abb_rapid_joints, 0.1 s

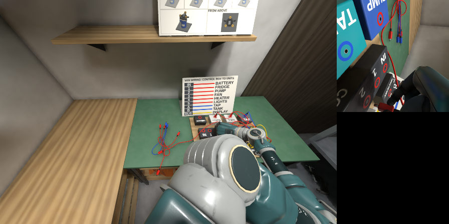R joints -61 9 64 101 -66 46 37, 73 -579 907, 40 -67 -63, 83 55 -6, 1, tips 16 35 124, 16 57 125, 7 45 63, -10 43 55, -22 42 51. Torso joints 802. Base. Head -54 49. Camera 94 -68 1521, 39 -52 -76, -80 -59 0
MoveAbsJ [-60.5,8.7,63.5,100.6,-66.0,45.8,36.8], vmax, fine, tool0;
g_MoveTo 0.9;
Set_thumb [16.3,35.5,124.4];
Set_index [15.9,57.3,125.4];
Set_middle [6.7,45.5,62.9];
Set_ring [-9.9,43.0,55.4];
Set_little [-21.7,41.5,50.6];
Set_torso [802.4];
Set_base [0.0,0.0,0.0];
Set_head [-53.6,49.1];

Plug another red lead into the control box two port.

MoveAbsJ [-56.6,6.9,64.5,97.0,-62.6,48.9,30.7], vmax, fine, tool0;
g_MoveTo 0.5;
Set_thumb [16.8,48.5,120.4];
Set_index [18.2,44.7,120.0];
Set_middle [6.6,45.4,63.0];
Set_ring [-10.2,43.4,55.8];
Set_little [-21.2,41.1,51.1];
Set_base [-0.1,0.0,0.0];
